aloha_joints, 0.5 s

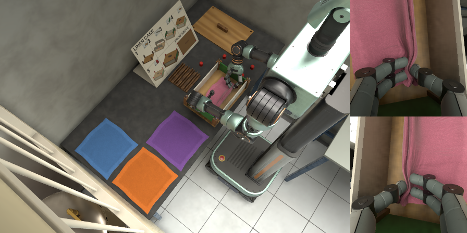R joints -4 -6 79 20 -91 -5, 318 -98 851, -26 42 -87, 97 11 -23, 3, tips 0 -11 144, 12 10 144, -12 10 144. L joints -3 -8 79 17 -91 -5, 319 84 851, -26 -42 -87, -97 11 23, 1, tips 0 10 144, 12 -9 145, -12 -8 145. Torso joints 933. Base. Camera 39 710 2368, 25 -28 -93, -78 -63 -2
[-0.060, -0.134, 1.373, 0.303, -1.589, -0.086, 0.01, 0.000, 0.010, 0.144, 0.012, -0.009, 0.145, -0.012, -0.008, 0.145, -0.065, -0.100, 1.383, 0.340, -1.595, -0.091, 0.03, 0.000, -0.011, 0.144, 0.012, 0.010, 0.144, -0.012, 0.010, 0.144, 0.933, 0.000, 0.000, 0.000]

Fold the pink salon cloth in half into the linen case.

[-0.058, -0.133, 1.369, 0.305, -1.589, -0.086, 0.25, 0.000, 0.025, 0.146, 0.012, -0.023, 0.147, -0.012, -0.027, 0.147, -0.062, -0.099, 1.380, 0.342, -1.596, -0.091, 0.25, 0.000, -0.024, 0.146, 0.012, 0.023, 0.147, -0.012, 0.027, 0.147, 0.933, 0.000, 0.000, 0.000]
